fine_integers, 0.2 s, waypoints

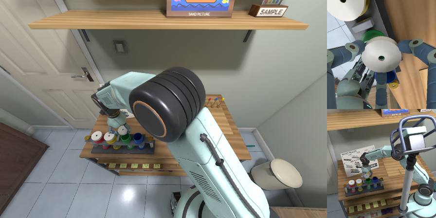R 361 445 209, 0 0 -100, 61 -80 0, 53, tips 0 -34 146, 30 17 146, -30 17 146. Base. Head 0 50. Camera 45 210 768, 64 0 -76, 0 -100 0
36078,44541,20863,-29725,-10038,-39,5336,0,-3433,14649,3022,1709,14612,-3042,1732,14642,0,0,0,-3,8710

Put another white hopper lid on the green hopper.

34083,43892,20315,-30279,-8512,62,3862,0,-2803,14537,2350,1345,14452,-2303,1195,14441,-5,15,0,-30,8705
